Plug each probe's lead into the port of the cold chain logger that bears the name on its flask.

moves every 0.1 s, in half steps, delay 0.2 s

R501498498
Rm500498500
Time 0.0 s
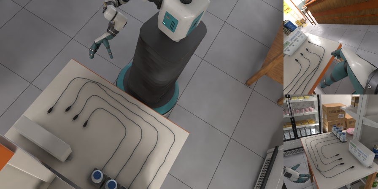C566 R494825443509554416405530509096t515488623i521606624m504606625r487607622l472604602e509829551

Ri498500500m500481499r500489501l500498501
R504496498i496500500m500456485r500458494l502476507
Ri495500500m502445462r502437467l506446496
Rm502460457r503451448l507440468
Ri498500500m502484470l505463455
Rl501490466
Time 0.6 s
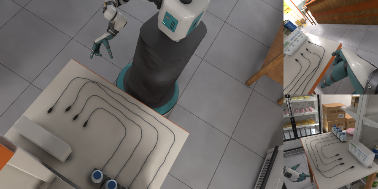C566 R495825443509554416405530509076t515488623i517605624m505552598r489549601l476561605e509829551

Rm500499494l500500486
Rm500500495r500500495l500501494
R503492499
R503478499e499478504
R501460498e504462505
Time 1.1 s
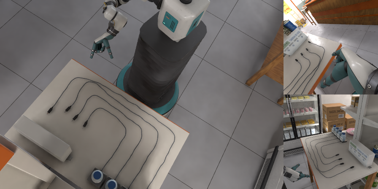C566 R495825443509554416405530509072t515488623i515605624m506544575r490540568l478539561e509829551

R502446497e505452503
R504444498e502450501
R503448499e501452503
R501456498e504456505
R501466498e512460508
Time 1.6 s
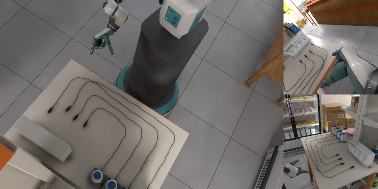C566 R495813443509554416405530509072t515488623i515606624m506544574r490540566l479539560e510820550

R502482497e515470510
hold
hold
R501498498
hold
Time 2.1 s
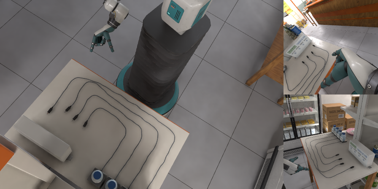C566 R495808443509554416405530509072t515488623i515606624m506544574r490540566l479539560e513813550

Rt500501500i500499500
R502496497t500512501i500489501
R501496496t500514501i500487501
R501496496t500513499i500485495
Rt500511493i500486487
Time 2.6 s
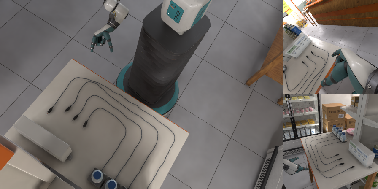C566 R495808443509554416405530509061t515495624i515598625m506544574r490540566l479539560e513813550

Rt501513485i501487484
Rt501510485i501490489
Rt501511489i501490495
Rt501511496i501491499
R502496497t500508498
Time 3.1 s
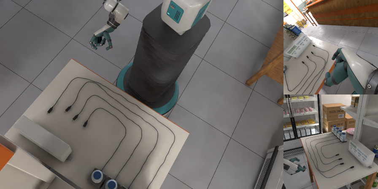C566 R494808442509554416405530509031t516514611i516577609m506544574r490540566l479539560e513813550

R503494495t500502500i500496500
hold
Rt500499500
Rt500503500
Rt500501499i500498499
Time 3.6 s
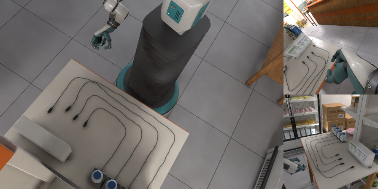C566 R495808442509554416405530509018t517523607i517567608m506544574r490540566l479539560e513814549

Rt500503500i500500499 B500500501
Rt501504498i501496498m500500499r500501499l500500499 B503501507
Rt501502500i500501500m500500501r500501500 B508503519
Rm500500501 B513506533
Rt500499501 B518508546
Rl501500501 B523511557
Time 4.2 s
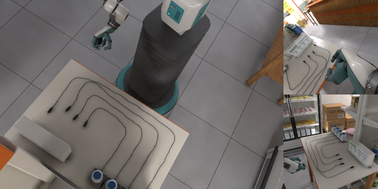C566 R496807439511554416405530507012t517528606i518565607m506544573r490540566l478539559e511814545

B526512566
Rr500499500 B528514573
B529514575
B529515576
B528514574
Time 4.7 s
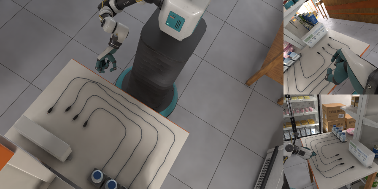C566 R506808404529554421406530486014t517527607i517567607m506544574r490541566l479539560e499814512

B527513571
B525512563
B521510554
B516507541
B511505529
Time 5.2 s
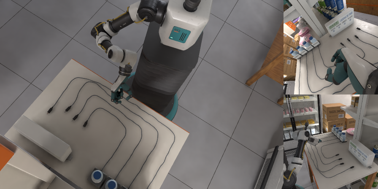C566 R530808367549554431413530462014t517527607i517567607m506544574r490540566l479539560e494814470

B506503515
hold
hold
hold
hold
